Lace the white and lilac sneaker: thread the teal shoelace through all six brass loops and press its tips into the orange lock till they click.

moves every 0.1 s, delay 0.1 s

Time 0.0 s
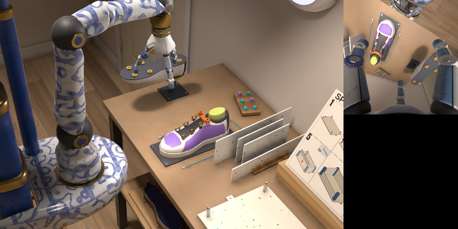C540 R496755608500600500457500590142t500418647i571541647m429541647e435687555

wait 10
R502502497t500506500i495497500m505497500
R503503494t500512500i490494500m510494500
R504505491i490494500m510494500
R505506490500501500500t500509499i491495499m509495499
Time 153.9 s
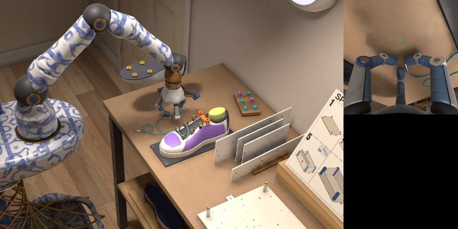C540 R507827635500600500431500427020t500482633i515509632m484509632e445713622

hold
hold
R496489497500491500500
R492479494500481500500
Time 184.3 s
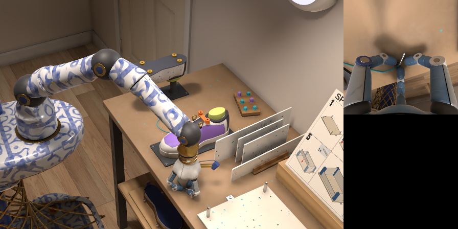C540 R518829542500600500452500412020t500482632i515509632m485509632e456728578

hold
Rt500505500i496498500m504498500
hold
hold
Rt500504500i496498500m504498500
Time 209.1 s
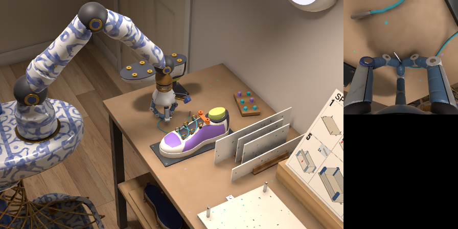C540 R499829633501600500425501434004t500488632i511505632m495502632e443709617

R500500500
R500488500
R500474500500501500500t500503499
R499465499500502500500m504498497
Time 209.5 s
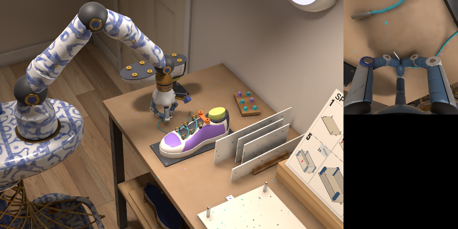C540 R500827633500600500425500434003t500489632i510505632m495502631e442708616

R499466500t500504498i494497497m505498497
R500478500500501501500i493496496m506497496
Rt500505497m506497495
Ri492495495m507496495
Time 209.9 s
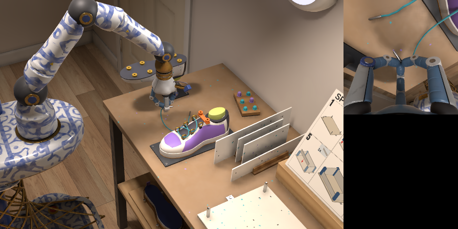C540 R499815633500600500424501435002t500489632i510505632m496502632e436703615

Rt500506496i491495494m508496494
Rt500507496i490495493m509496493
Rt500505498i493497496m506498496
Rt500504498i494497497m505498497
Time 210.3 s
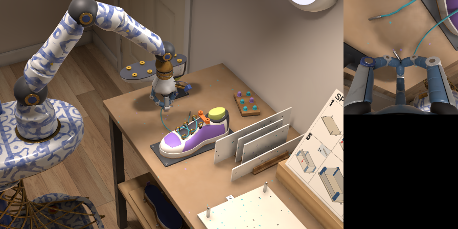C540 R499814633500600500424500435002t500489632i510505632m496502632e436703615

hold
hold
hold
hold
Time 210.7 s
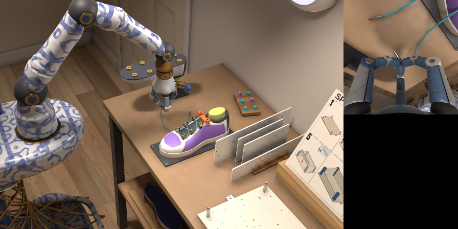C540 R499814633500600500424500435002t500490632i510505633m496502632e436703615

hold
hold
hold
hold
